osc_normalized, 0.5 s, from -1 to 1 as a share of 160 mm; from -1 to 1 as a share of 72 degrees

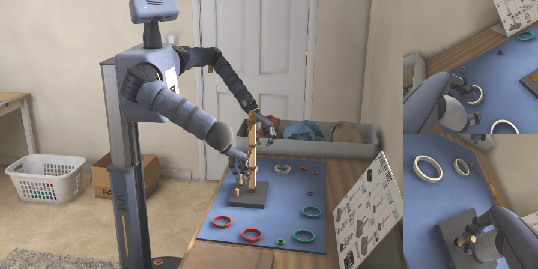R 379 45 72, 12 -20 -97, 86 51 0, 6, tips 15 35 124, 24 54 125, 6 57 125, -10 42 56, -22 42 51. L 450 266 140, -3 -30 -95, -99 10 0, 26, tips 15 -26 124, 24 -67 126, 6 -68 125, -10 -40 66, -22 -39 60. Base. Camera 655 -1616 892, -24 91 -35, 97 24 -4

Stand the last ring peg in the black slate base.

[-0.007, -0.001, -0.047, 0.066, 0.000, 0.001, 1.00, 0.000, 0.000, 0.000, 0.000, 0.000, 0.000, 0.000, 0.000, 0.000, 0.000, 0.000, 0.000, 0.000, 0.000, 0.000, 0.000, 0.000, 0.000, 0.000, 0.000, 0.000, 0.45, 0.000, 0.000, 0.000, 0.000, 0.000, 0.000, 0.000, 0.000, 0.000, 0.000, 0.000, 0.000, 0.000, 0.000, 0.000, 0.000, 0.000, 0.000]
